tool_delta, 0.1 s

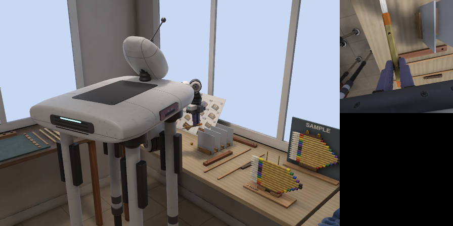R 146 659 1682, 4 100 -4, 75 0 66, 13. Base. Camera 1665, 0 33 94, 100 1 0

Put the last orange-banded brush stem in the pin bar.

R432504497499501499487 B500500500
